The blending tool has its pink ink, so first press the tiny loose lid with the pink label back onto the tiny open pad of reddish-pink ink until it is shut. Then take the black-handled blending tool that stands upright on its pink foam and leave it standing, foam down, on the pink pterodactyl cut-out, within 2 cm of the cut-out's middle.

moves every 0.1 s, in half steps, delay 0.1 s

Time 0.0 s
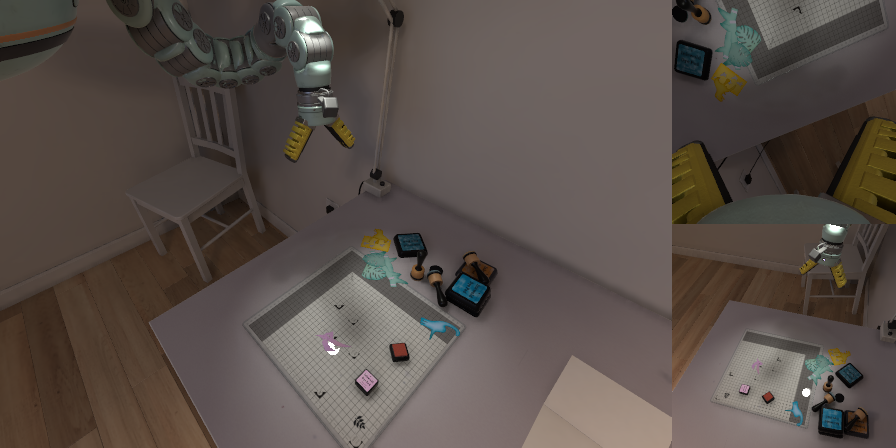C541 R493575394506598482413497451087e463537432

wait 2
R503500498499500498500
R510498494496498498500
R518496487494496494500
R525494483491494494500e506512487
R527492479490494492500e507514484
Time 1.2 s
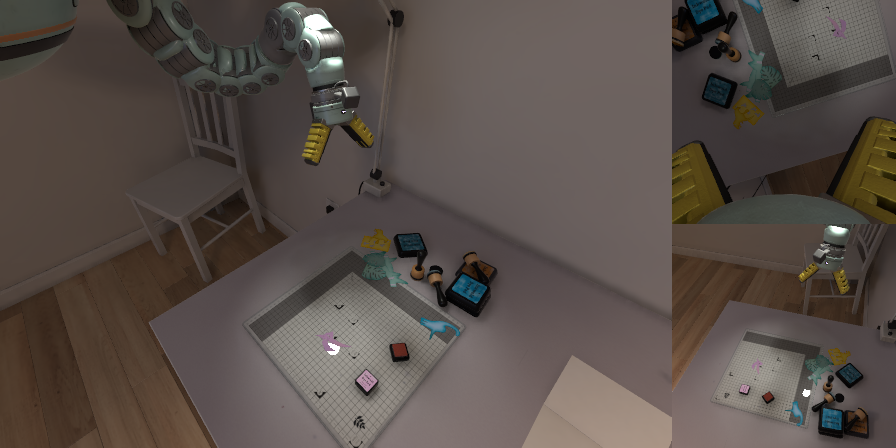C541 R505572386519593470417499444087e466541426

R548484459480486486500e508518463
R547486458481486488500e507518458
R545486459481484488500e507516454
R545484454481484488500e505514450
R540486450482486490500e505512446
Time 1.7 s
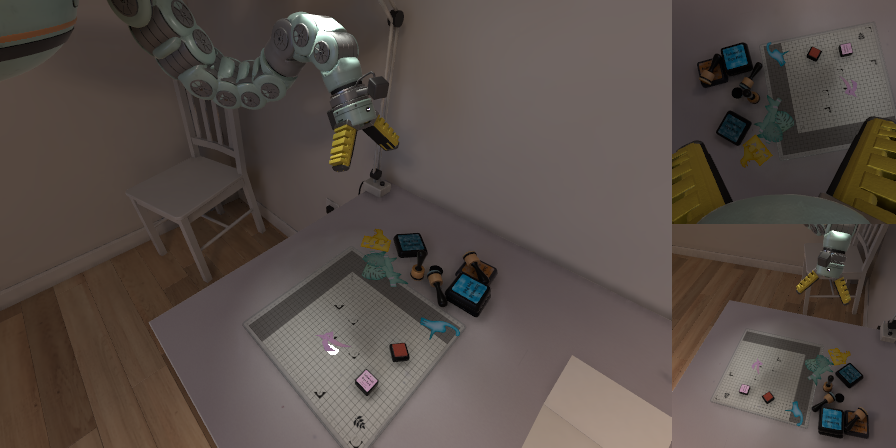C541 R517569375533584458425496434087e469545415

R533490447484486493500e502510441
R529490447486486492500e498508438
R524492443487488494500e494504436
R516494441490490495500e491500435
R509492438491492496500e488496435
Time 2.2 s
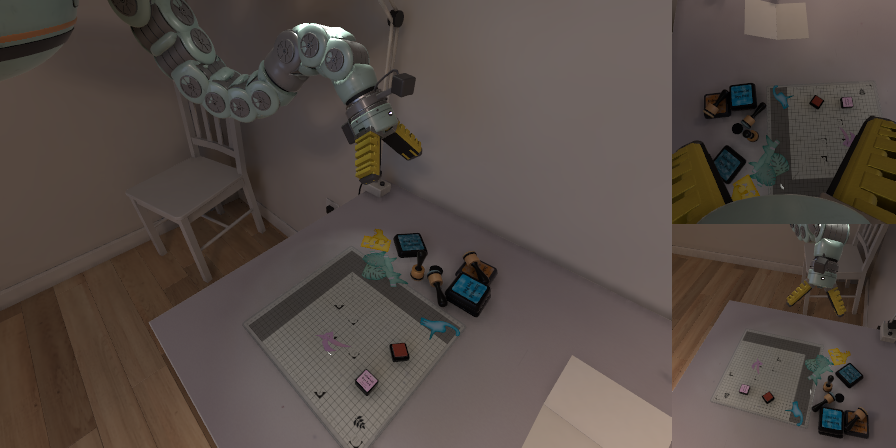C541 R526566361544575451433491426087e469547399

R503492435493494497500e485492432
R496492432495496496500e481490434
R492488432497498495500e479486438
R488484435497500495500e476482442
R481482434500502496500e473480444
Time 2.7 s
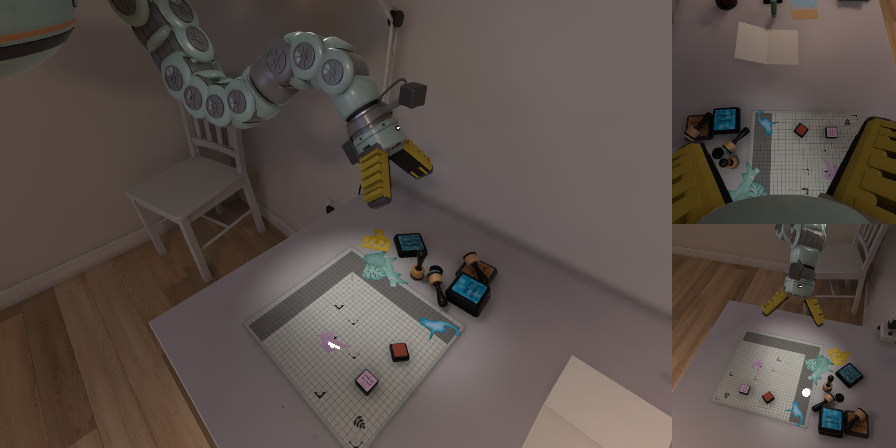C541 R526563341549571449436489424087e464544379

R476482437500502496500e472480449
R475480440500504493500e471478452
R475478443500506493500e468476459
R472476447501506495500e473474463
R473474451502506492500e473476467
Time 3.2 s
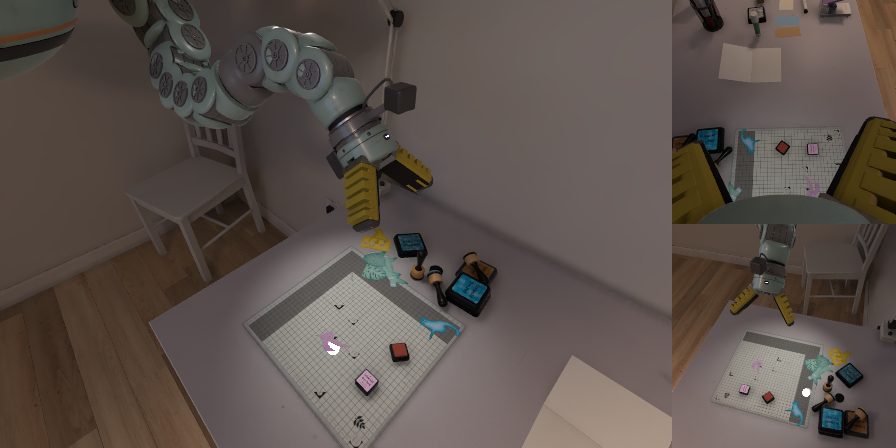C541 R519558325550568447433492426087e457537367

R473474456502506492500e473480472
R474476462500506493500e476480475
R479478469501506495500e481484481
R482480474501504495500
R488482479500504496500
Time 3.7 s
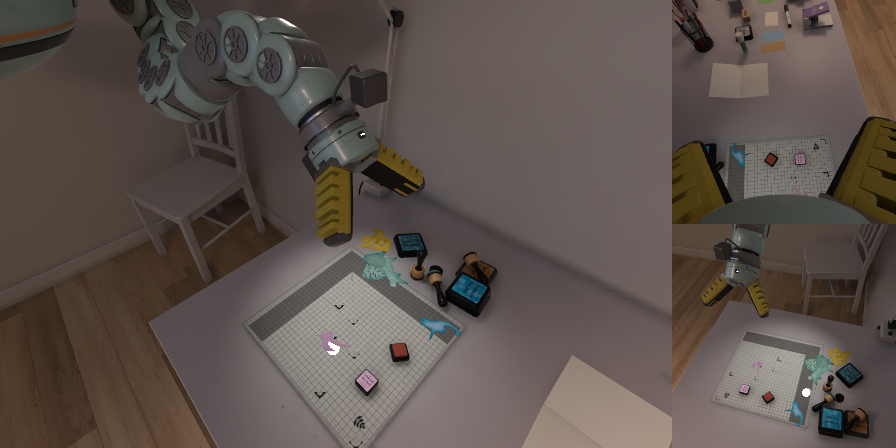C541 R513552315552566445429498430087e452533361

R488488484500504496500
R492490491
Re491490496
hold
hold
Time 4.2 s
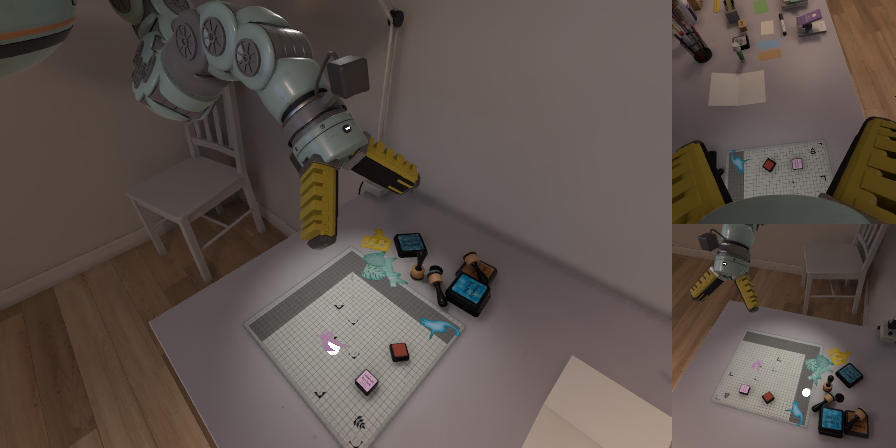C541 R510549311552565444427500431087e449531359

hold
hold
hold
R500502500
R500508500e500508500
R500516500e502516499
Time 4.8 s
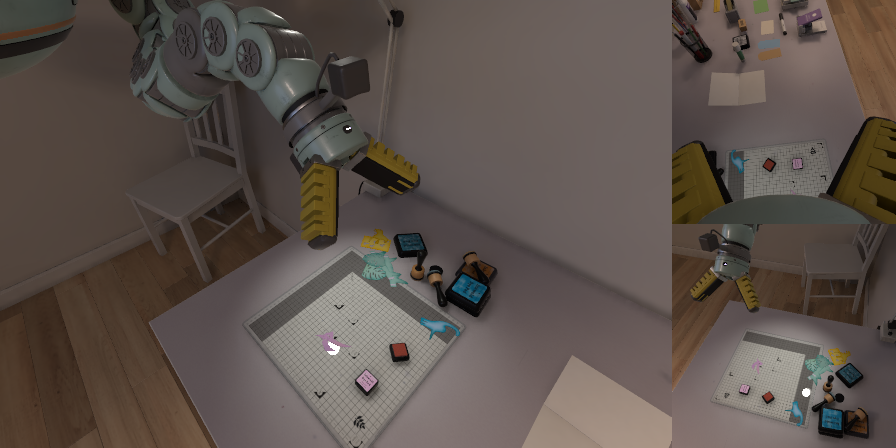C541 R510549311553564444427500431087e449532360

R500524500e499524498
R500532500e500532500
R502538499e500540500
R500548500e503548501
R499554498e500554500
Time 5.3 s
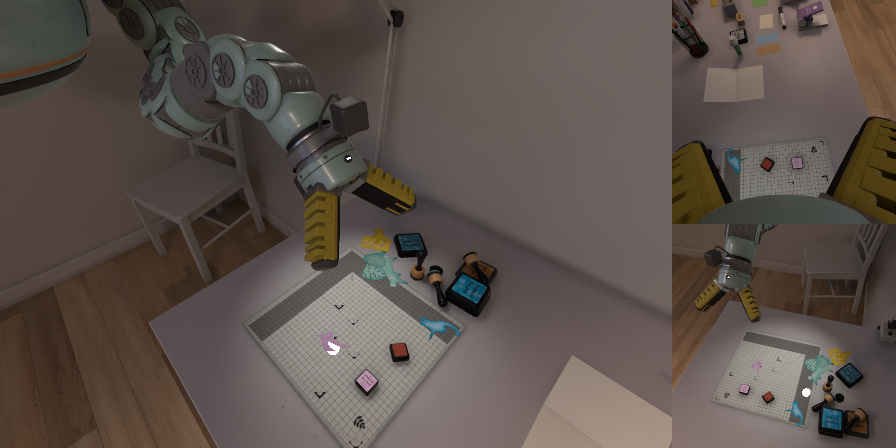C541 R510558311553564444427500431087e449538359

R500560500e499558503
R500558500e499554503
R500552500e499548503
R500546500e500546500
R498548501e500548500
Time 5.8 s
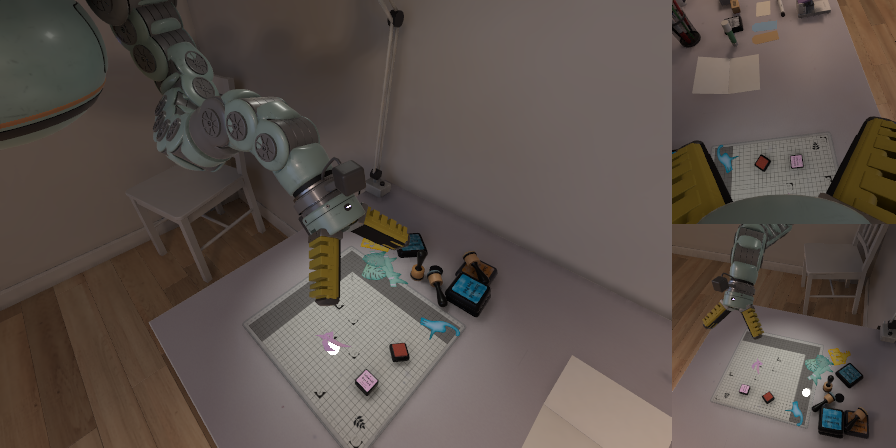C541 R510574311553564444427500431087e449555360

R497548499e500548500
R499548498e500548500
R500546500e500548500
R500542500e502544499
R500544500e500544500
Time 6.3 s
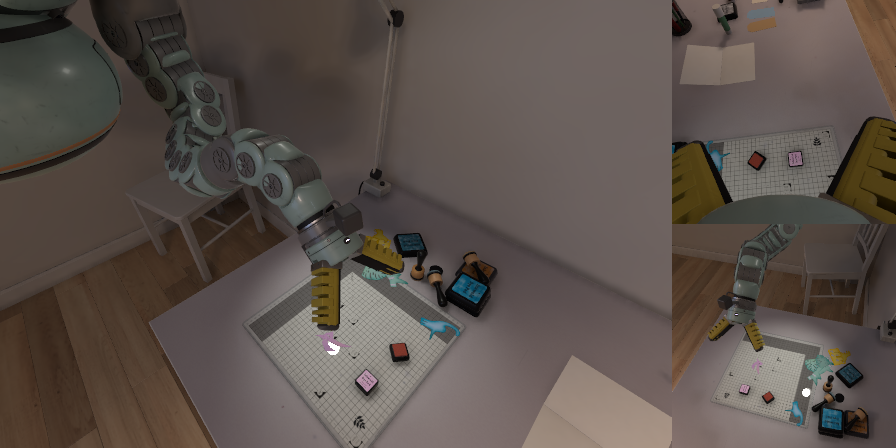C541 R510585311552564444427500431087e449565360

R501544502e500546500
R500546500e501546502
R500548500e500548500
R500548500e501548502
R500546500e500546500
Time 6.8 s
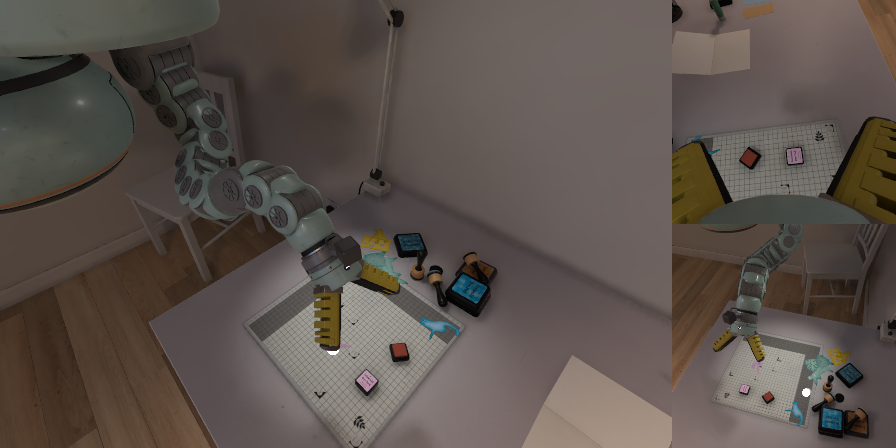C541 R510599311552564444427500432087e449580360

R500546500e500546500
R500546500e500548500
R500546500e499548498
R500546500e501544502
R500544500e500544500
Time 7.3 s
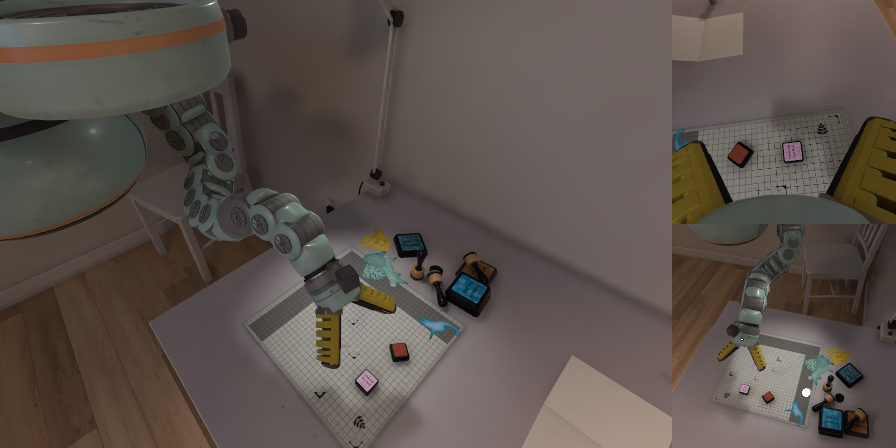C541 R510610311552564444427500431087e449590360

R500544500e502546499
R500544500e502546499
R500540500e500542500
R500532500e502538499
R500524500
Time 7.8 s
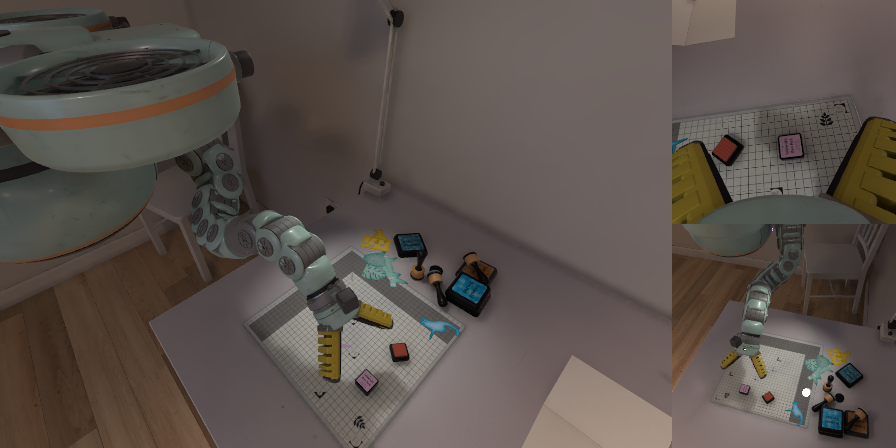C541 R510622311552564444427500431087e449604360

R500514500
R502508499e502510499
hold
hold
hold
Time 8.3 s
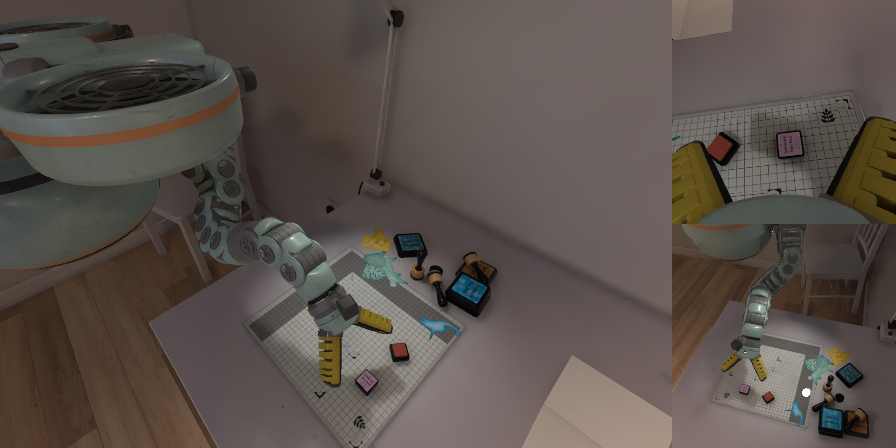C541 R510624311553564444427500431087e449607360

hold
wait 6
R502516496500500500460
R508534490499500498460
R511552487501500497460
R511560487501502497500
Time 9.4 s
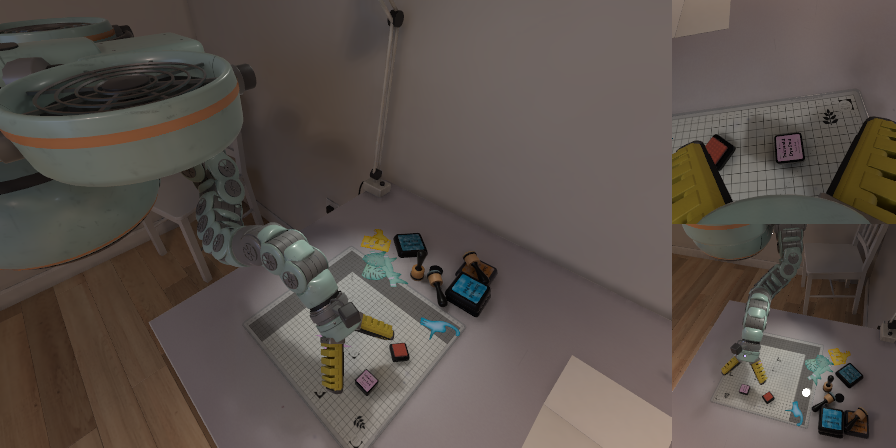C541 R511629310553564444427501431087e450608360

R506550491
R502536496499500498500
R500520500499500498460
hold
R500502500500500500500
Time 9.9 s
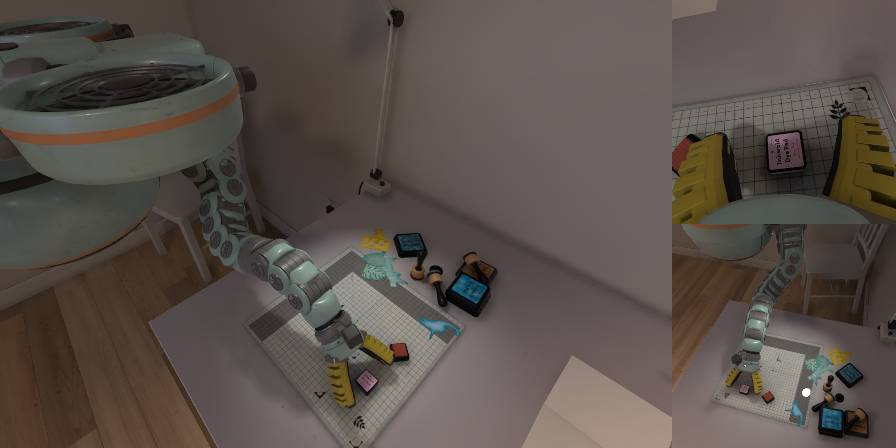C541 R513639308554563444427502432063e452614362

R499502498501500502460
hold
hold
hold
hold
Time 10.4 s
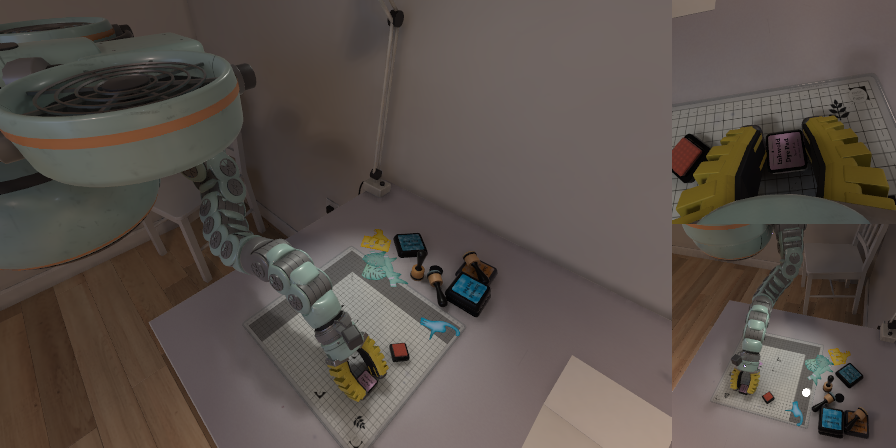C541 R513639308553563444427501432030e452614362

hold
hold
R500502500500500500495
hold
hold
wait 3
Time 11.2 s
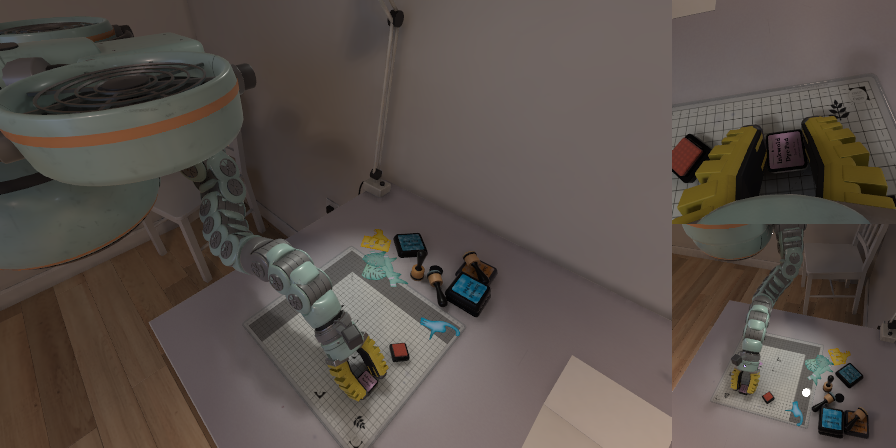C541 R513639308553563444427501432029e452614362

hold
R501484502
R503468505500504500500
R514464515500514500500
R524470528500524500500
R530480534498532501500
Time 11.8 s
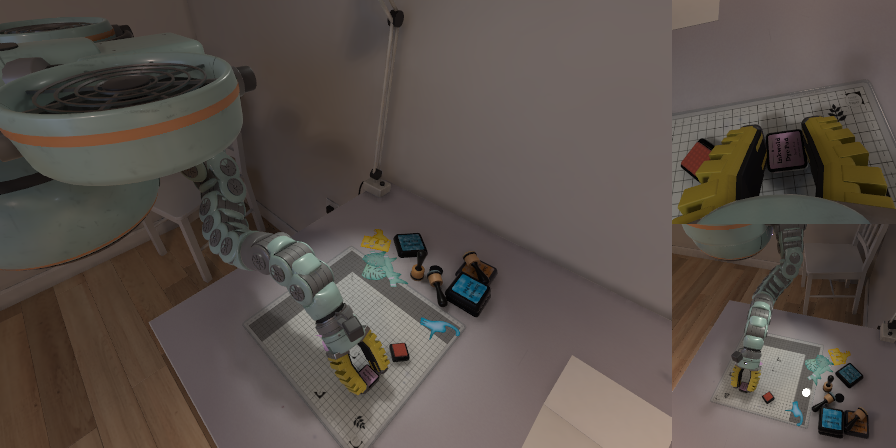C541 R514633310550564441422502437029e456610364

R529492536499536503500
R532498537500536500500
R530500538500536500500
R527504537501538502500
R529502536498538501500
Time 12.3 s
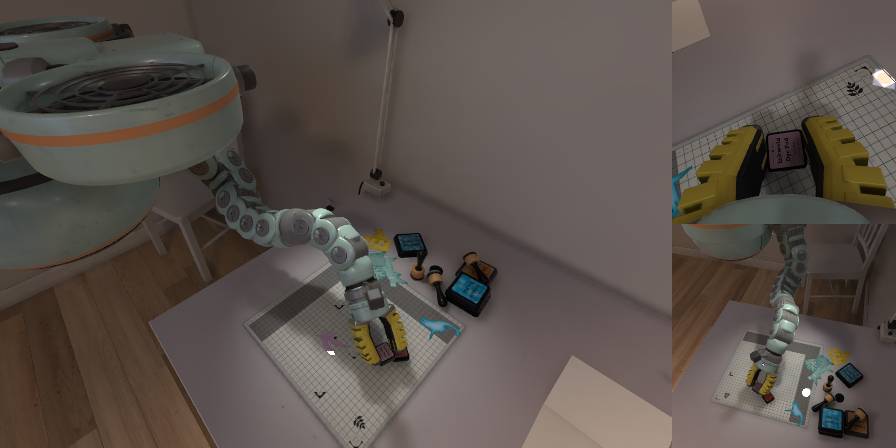C541 R521632319531564430408501461029e470608375

R528502535498534501500
R523504535501528502500
R516504526501520502500
R512502516499512503500
R506498506498506501500
